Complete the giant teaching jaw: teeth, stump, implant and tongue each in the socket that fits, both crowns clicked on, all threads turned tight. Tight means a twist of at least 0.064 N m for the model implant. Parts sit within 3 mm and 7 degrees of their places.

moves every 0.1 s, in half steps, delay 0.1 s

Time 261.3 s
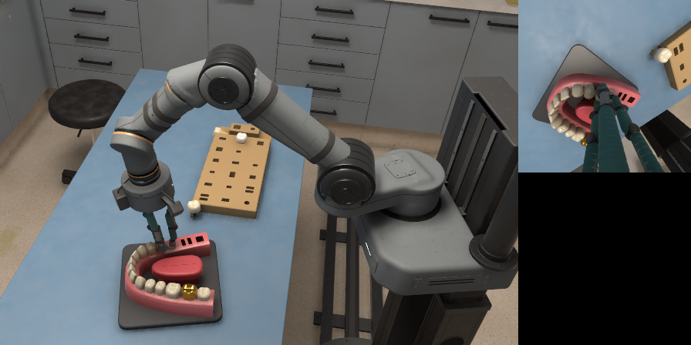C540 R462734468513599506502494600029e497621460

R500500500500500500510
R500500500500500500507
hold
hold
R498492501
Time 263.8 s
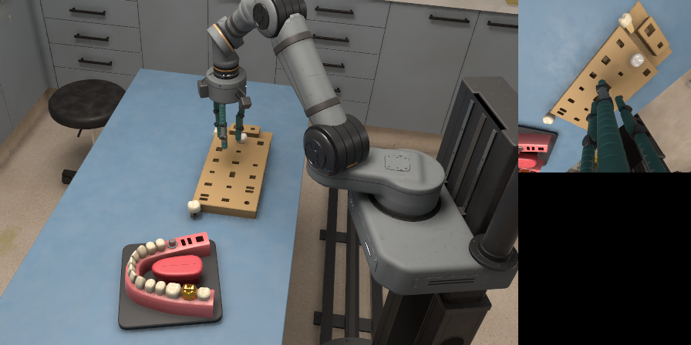C540 R494726558503600500524499597044e520617519

R533528589499506503500
R525532570499506503500
R515536545501504504500
R507528524502504503500
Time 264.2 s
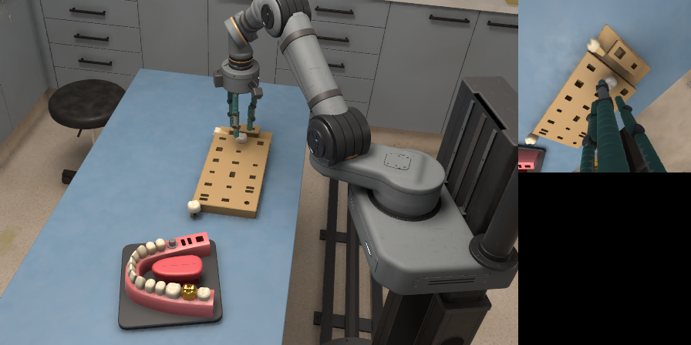C540 R501732577502600498528501596044e524625535

R503514508
hold
hold
hold
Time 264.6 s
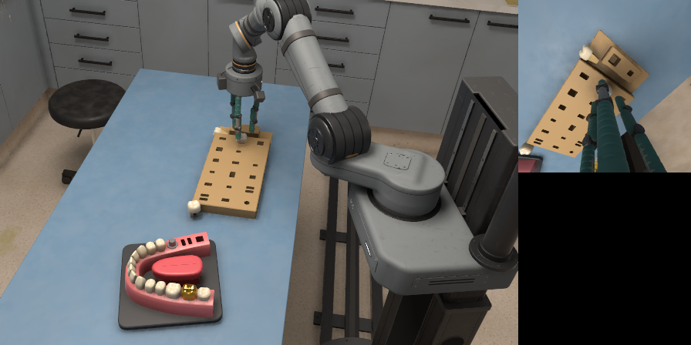C540 R502736580500600499530501595044e525628538

R500520500500498500500
R498536501
R498532501
R500516500500500500460
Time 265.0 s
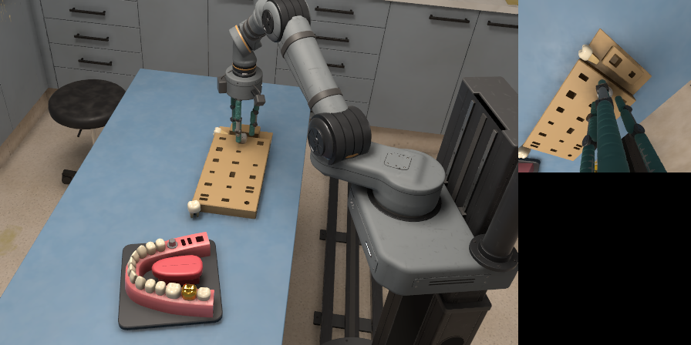C540 R502739580500600499529501596044e524630539

R500506500500500500460
R500502500500500500460
R500500500
hold
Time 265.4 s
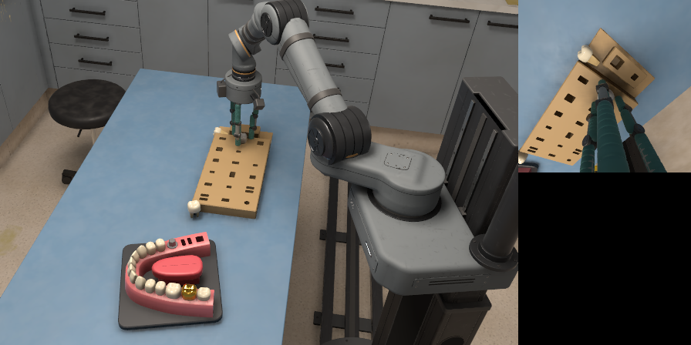C540 R502742580500600499529501596044e524631540

hold
hold
R500500500500500500461
hold
